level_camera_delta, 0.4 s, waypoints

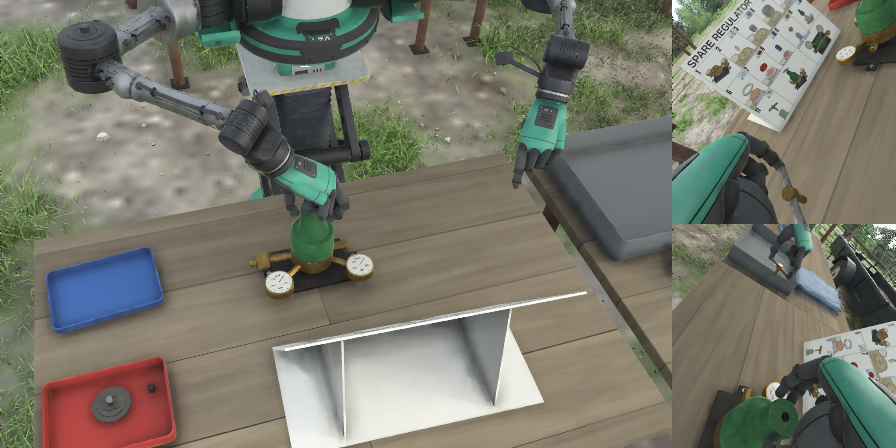R -7 819 718, -1 100 0, 100 1 -1, 46, tips 15 16 124, 24 77 126, 6 77 125, -10 40 66, -22 39 59. L 381 840 857, 0 100 1, 32 -1 95, 43, tips 15 -8 125, 15 -85 125, 6 -45 63, -10 -43 56, -22 -42 51. Base. Camera 982, 3 76 64, 100 -4 0

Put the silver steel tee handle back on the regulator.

R501501500501397499501t500500500i500500500r500500500l500500500 L501499500500500500485t501487500i501513499m500500500r500500500l501501500 B500500500
